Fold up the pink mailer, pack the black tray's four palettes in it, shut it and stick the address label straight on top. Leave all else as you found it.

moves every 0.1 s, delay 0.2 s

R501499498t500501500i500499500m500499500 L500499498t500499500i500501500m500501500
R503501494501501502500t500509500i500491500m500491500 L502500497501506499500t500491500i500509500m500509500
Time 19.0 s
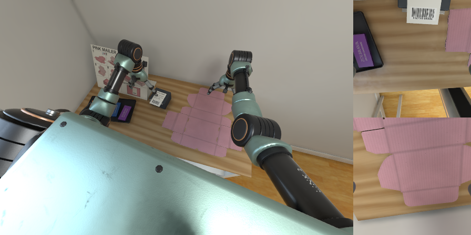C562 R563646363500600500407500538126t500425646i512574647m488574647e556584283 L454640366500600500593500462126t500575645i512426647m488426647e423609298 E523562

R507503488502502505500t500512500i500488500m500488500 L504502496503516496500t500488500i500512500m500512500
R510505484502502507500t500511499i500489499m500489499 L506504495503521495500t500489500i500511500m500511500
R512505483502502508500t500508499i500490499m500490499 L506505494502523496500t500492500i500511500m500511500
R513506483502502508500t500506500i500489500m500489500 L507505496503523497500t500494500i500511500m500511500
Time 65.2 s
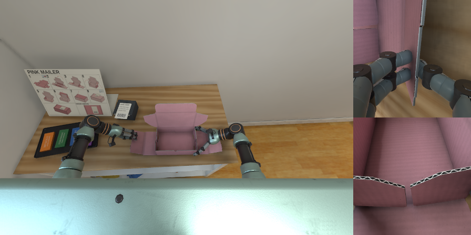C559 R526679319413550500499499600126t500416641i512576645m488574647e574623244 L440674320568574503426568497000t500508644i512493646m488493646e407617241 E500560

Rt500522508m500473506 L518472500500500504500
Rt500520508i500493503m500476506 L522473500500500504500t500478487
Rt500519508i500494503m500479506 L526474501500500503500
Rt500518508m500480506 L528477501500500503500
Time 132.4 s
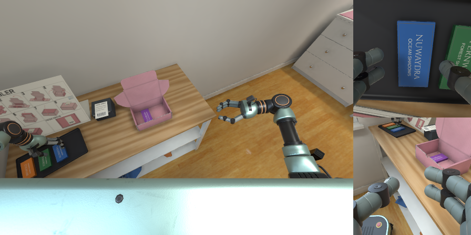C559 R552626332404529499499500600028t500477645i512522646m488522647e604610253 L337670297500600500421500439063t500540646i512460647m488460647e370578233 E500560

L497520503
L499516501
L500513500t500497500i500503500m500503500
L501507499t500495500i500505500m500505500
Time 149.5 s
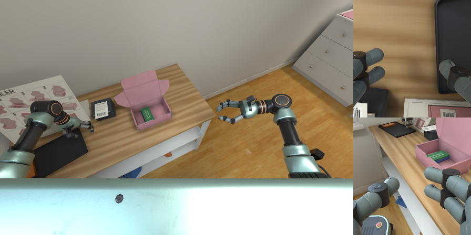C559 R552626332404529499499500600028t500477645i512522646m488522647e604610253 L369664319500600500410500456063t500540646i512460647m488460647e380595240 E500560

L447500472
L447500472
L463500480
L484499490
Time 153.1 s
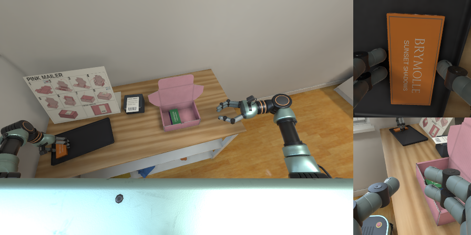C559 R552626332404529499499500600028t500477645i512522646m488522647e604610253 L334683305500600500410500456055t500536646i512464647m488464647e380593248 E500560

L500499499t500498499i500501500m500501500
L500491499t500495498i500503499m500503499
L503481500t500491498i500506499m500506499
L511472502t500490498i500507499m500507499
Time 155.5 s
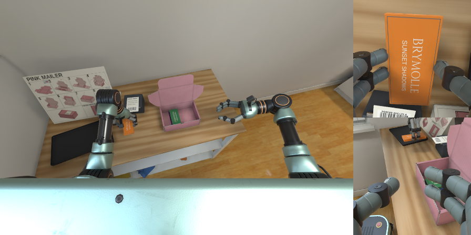C559 R552626332404529499499500600028t500477645i512522646m488522647e604610253 L435660333500600500404500473050t500533645i512466646m488466647e432621255 E500560

L510499502
L499499499
hold
hold
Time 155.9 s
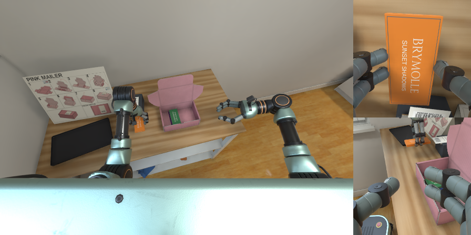C559 R552626332404528499499500600028t500477645i512522646m488522647e603610253 L447659336499600499403499475050t500533645i512466646m488466647e448621259 E500560

hold
L499500499
L498500499
hold
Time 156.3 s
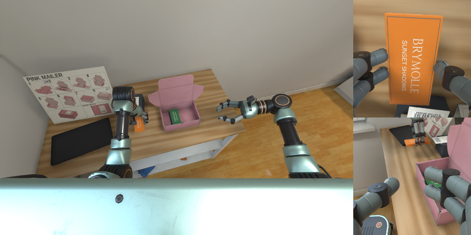C559 R552626332404528499499500600028t500477645i512522646m488522647e604610253 L447659336500600499403500475050t500533645i512466646m488466647e448621259 E500560

hold
hold
hold
B501497500
B504487500
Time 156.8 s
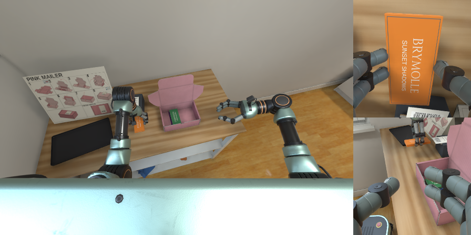C559 R552626332404528499499500600028t500477645i512522646m488522647e604610253 L446660336500600499403500475050t500533645i512466646m488466647e448621259 E500560

L500499500 B508474500
B512461500
B515451500
B518444501
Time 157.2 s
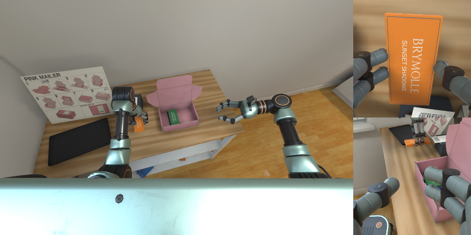C559 R553626332404529499499500600028t500477645i512522646m488522647e609611254 L447660336501600500403500475050t500533645i512466646m488466647e453621261 E500560

B518443501
B518444500
B516448500
B513457500
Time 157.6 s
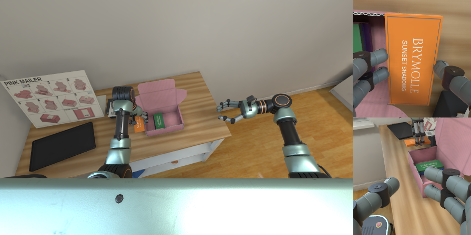C560 R551627332404528499499500600028t500477645i512522646m488522647e606610253 L446659336500600499403500475050t500533645i512466646m488466647e450621260 E500560

B510469500
B506482500
hold
hold
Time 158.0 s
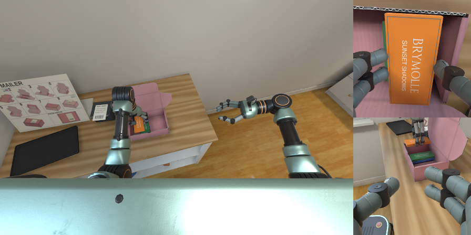C560 R551627331404528499499500600028t500477645i512522646m488522647e602610252 L445659335499600499403499475050t500533645i512466646m488466647e445621258 E500560

hold
hold
hold
hold
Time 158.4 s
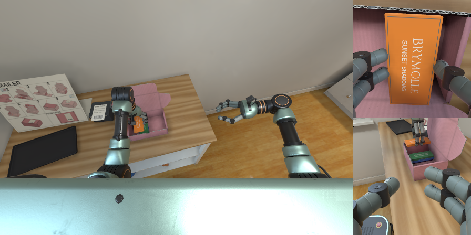C559 R552626332404529499499500600028t500477645i512522646m488522647e605611253 L446660336500600500403500475050t500533645i512466646m488466647e448621259 E500560

hold
hold
hold
hold
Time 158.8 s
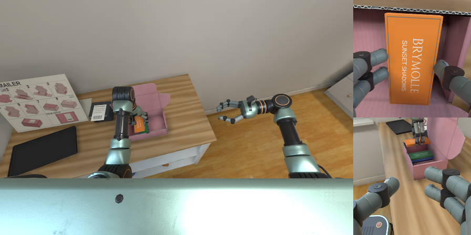C560 R552627332404528499499500600028t500477645i512522646m488522647e603610252 L446659336500600499403500475050t500533645i512466646m488466647e447621259 E500560

L502512508
L504525516
L503528513501501500500
L501525505
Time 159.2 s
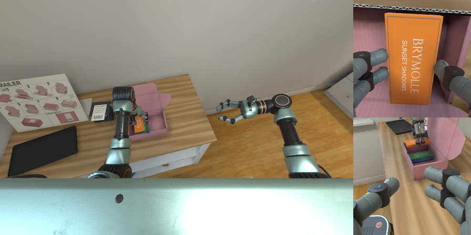C559 R552626332404529499499500600028t500477645i512522646m488522647e604610253 L447663339500600499403500475050t500533645i512466646m488466647e448620262 E500560

L500519500
L500513499t500493499i500505499m500506499
L500506499t500498500i500502500m500502500
Lt500501500i500499500m500499500
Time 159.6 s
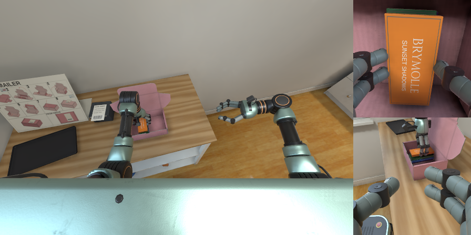C560 R552626332404528499499500600028t500477645i512522646m488522647e604610252 L448674341500600500403500476050t500533645i512466646m488466647e448620261 E500560

Lt500502500i500498500m500498500
L499500499t500503500i500496500m500496500
Lt500504500i500495500m500495500
Lt500505500
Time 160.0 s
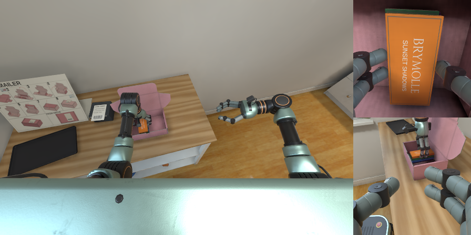C559 R552626332404528499499500600028t500477645i512522646m488522647e604610253 L448675341500600500403500476055t500536646i512464646m488464647e448620261 E500560

Li500498500m500498500
hold
hold
L499497499
L495484498
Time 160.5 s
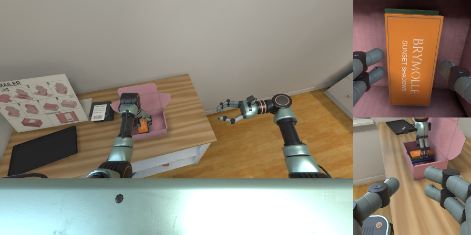C559 R552626332404528499499500600028t500477645i512522646m488522647e604610253 L448675341500600500403500476062t500540646i512461646m488461647e448620261 E500560

L491470497499499499500t500496500i500504500m500504500
L487468496498497497500t500488500i500512500m500512500
L486471495496494494500t500488500i500512500m500512500
L488476494496490490500t500488500i500512500m500512500
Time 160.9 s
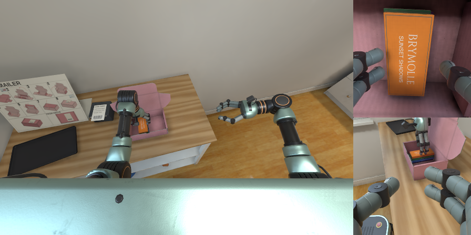C559 R552626332404528499499500600028t500477645i512522646m488522647e604610253 L446668340500600500403500476061t500540646i512461647m488461647e446620261 E500560

L493480495496487486500t500498500i500501500m500502500
L497484495495486483500t500494498i500504499m500504499
L500484495494485482500t500498500i500502500m500502500
L501484495492484482500t500496499i500503499m500503499
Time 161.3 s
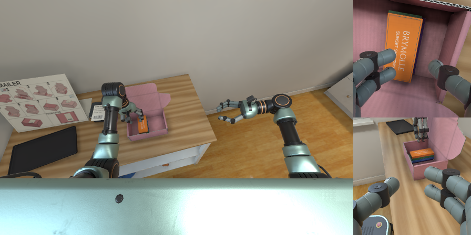C559 R552626332404528499499500600028t500477645i512522646m488522647e604610253 L442657338518598495410514460037t500527646i512473647m488474647e431619263 E500560

L501484496490485483500t500499500i500502500m500502500
L501484496488486484500t500499500i500501500m500501500
L502484495487486485500t500496500i500503500m500503500
L502484495487487486500t500501500i500499500m500499500
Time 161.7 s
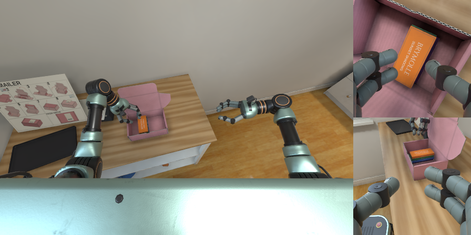C559 R552626332404529499499500600028t500477645i512522646m488522647e604610253 L443650337544589491427529438030t500523645i512476646m488477646e419615265 E500560

L502484496487488487500t500498500i500502500m500502500
L502485496486489487500t500500501
L502485495486489487500t500498500i500501500m500501500
L502485495486489487500t500495498i500504499m500504499
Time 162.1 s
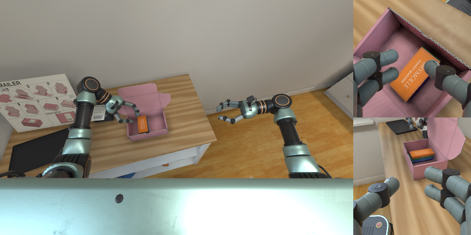C559 R552626332404529499499500600028t500477645i512522646m488522647e604610253 L444643335563576484447528420027t500522645i512477646m488478646e412612266 E500560

L502485495487488487500t500501500i500501500m500500501
L502485494488487487500i500500501
L501485494489486487500m500499501
L502485494490486486500
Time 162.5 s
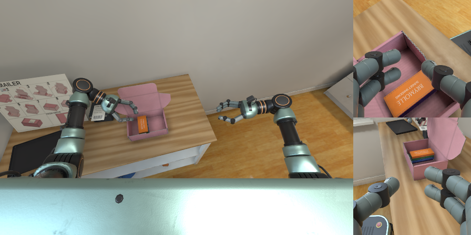C560 R552626332404529499499500600028t500477645i512522646m488522647e604610252 L446637333578560483465520409022t500519644i512480646m488480646e408611264 E500560

L502485494490486486500
L502485494490486486500
L503486494490487487500
L502491495494491492500
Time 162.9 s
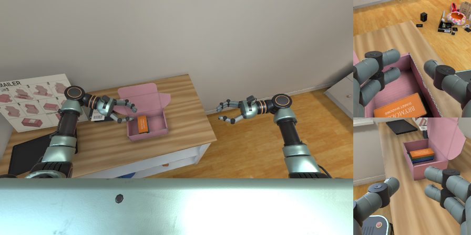C559 R552626332404529499499500600028t500477645i512522646m488522647e604610253 L447630332591541493488509401027t500522645i512479647m488479647e402610256 E500560

L500496498498497497500
hold
hold
hold
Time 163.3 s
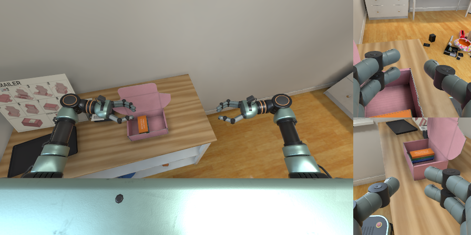C559 R552626332404529499499500600028t500477645i512522646m488522647e604610253 L448626330596529502502500400027t500522645i512479647m488479647e398610250 E500560

hold
L501499498
hold
L501499498
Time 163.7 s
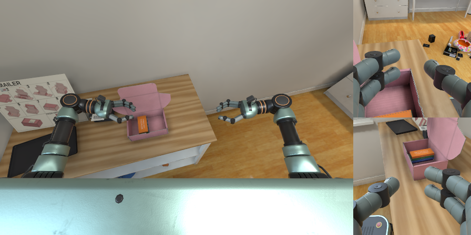C559 R552626332404529499499500600028t500477645i512522646m488522647e604610253 L447626331596529502502500400027t500522645i512479647m488479647e398610250 E500560

hold
hold
hold
B502502505
B509509519
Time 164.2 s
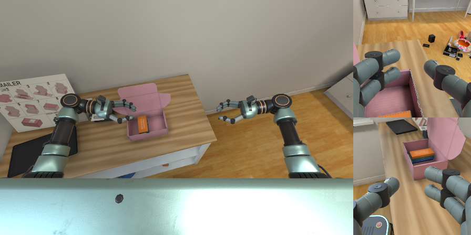C559 R552626332404529499499500600028t500477645i512522646m488522647e604610253 L448626330596529502502500400027t500522645i512479647m488479647e399610250 E500560

B518519536
B525527550
B528530556
B525528552
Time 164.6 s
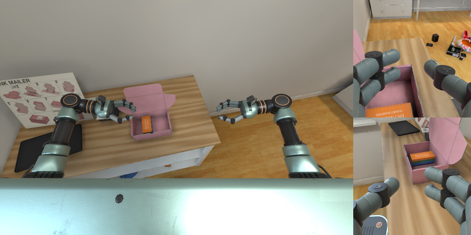C559 R551626333404528499499500600028t500477645i512522646m488522647e601611255 L447625331596529502502501400027t500522645i512479647m488479647e396610252 E500560

B520522542
B511512524
hold
hold
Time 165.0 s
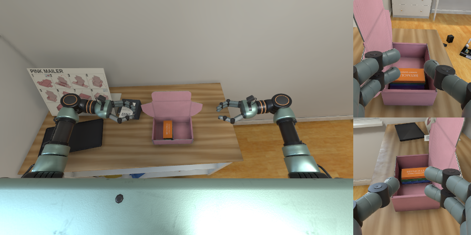C560 R553626331404529498499501600028t500477645i512522646m488522647e606610251 L449627329596528501502500400027t500522645i512479647m488479647e400610247 E500560

hold
hold
hold
hold
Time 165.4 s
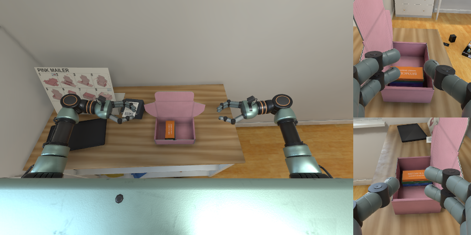C559 R552626332404528499499500600028t500477645i512522646m488522647e603610253 L448626330596529502502501400027t500522645i512479647m488479647e397610251 E500560

hold
hold
hold
hold
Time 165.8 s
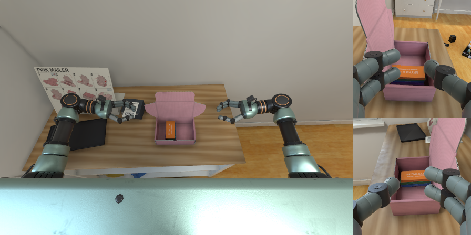C560 R552626332404529499499500600028t500477645i512522646m488522647e605610252 L448626330596528502502500400027t500522645i512479647m488479647e399610249 E500560

R488498515500500505500 L510498515500500495500
R476496530499500510500 L519496530499500489500
R471496537499500512500 L524496536499500487500
R472495537499500512500 L524496535499499488500
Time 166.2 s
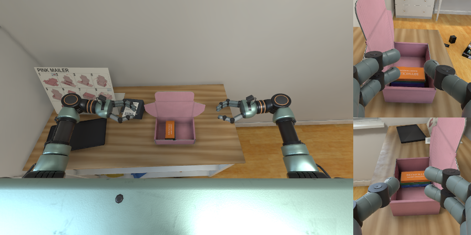C559 R550626335403526499499500600028t500477645i512522646m488522647e601612256 L449626333597526502502500400027t500522645i512479647m488479647e401611253 E500560

R473495531500500511500 L524495530500499489500
R473495525500500510500 L524495525500500491500
R473496517500500507500 L526496518500500493500
R474497510500500504500 L526497510500499496500
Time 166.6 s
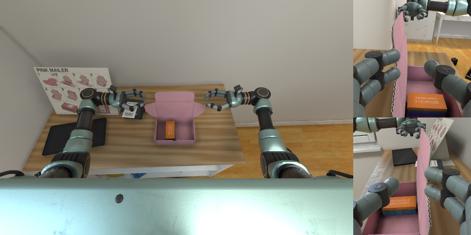C560 R537624349400508498498502600028t500477645i512522646m488522647e586612271 L460624347600507502502499400027t500522645i512479647m488479647e415612267 E500560

R474498504 L525498504
R476498500 L524498500
R485499498 L515499498
hold
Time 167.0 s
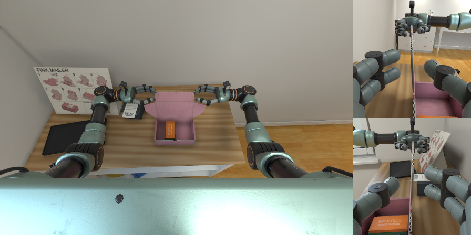C560 R525623355400500497497502600028t500477645i512522646m488522647e576612277 L471623354600500502502498400027t500522645i512479647m488479647e424612274 E500560

R500500499
L500499499
Rt500504500i500496500m500495500 Lt500496500i500505500m500505500
R500499499499500500500t500505500m500494500 L500499499499500500500m500506500
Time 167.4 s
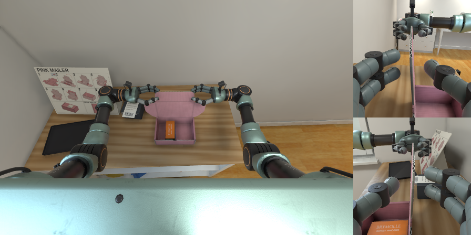C560 R521623355400500498498502600028t500477645i512522646m488522647e574612277 L475623354600500502502498400027t500522645i512479647m488479647e426612274 E500560

Rt500505500i500495500 Lt500495500i500506500m500506500
R500499499499500500500t500505500i500495500m500494500 L500499499498500500500t500495500i500506500m500506500
R500499499498500500500t500505500i500495500m500494500 L500499499498500500500t500496500i500506500m500506500
R499499499498500500500t500505500i500495500m500494500 L500499499498500500500t500495500i500506499m500506499
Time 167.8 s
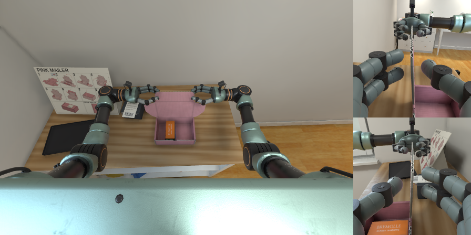C560 R521623355400500498498503600019t500481645i512518646m488517647e574612277 L475623354600500502502497400018t500518645i512483647m488484647e426612274 E500560

R499499499498500500500t500505500i500495500m500494500 Lt500496500i500506499m500506499
Rt500505500i500495500m500494500 L500499499499500500500t500495500i500505500m500506500
R500499497501500500500t500505500i500495500m500494499 L500500497501500500500t500495500i500504500
R500499490514500500500t500505500i500495500 L500500489514500500500t500495500i500505500m500504500
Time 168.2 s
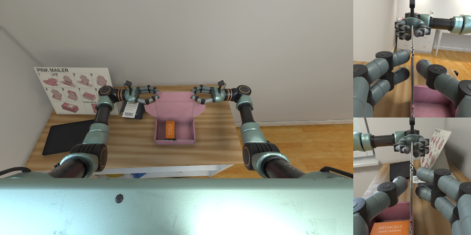C560 R521623355400500498498506600006t500488645i512512647m488509647e574612278 L475623354600500502502494400004t500512645i512491646m488492646e426612274 E500560

R500500481529500500500t500499500i500495500m500499500 L500500481528500500500t500497499i500503499m500503499
R500501476536500500500t500504498i500498499m500497499 L500501476535500500500t500492496i500508496m500507496
R500502476537500500500t500510495i500493496m500493497 L500502475537500500500t500486492i500513493m500511494
R500504477536500500500t500516493i500488494m500489495 L500505476537500501500t500485492i500514493
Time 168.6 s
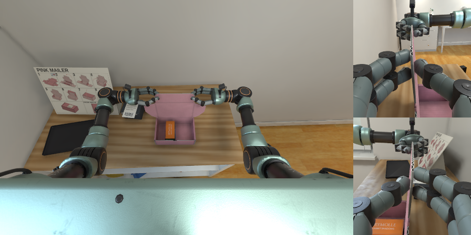C560 R521623350400500498498478598001t500489646i512509648m488506647e575616271 L475623349600500502502521402000t500510646i512491647m488494647e425615267 E500560

R501506477537500500500t500516492i500486493m500489494 L500508476537500501500t500485492i500516493
R501509477536500500500i500485493 L499510477537500500500m500509496
R501511479536499500500m500490495 L499512479537500500500t500486493
R501513481536499500500 L499514481537500501500
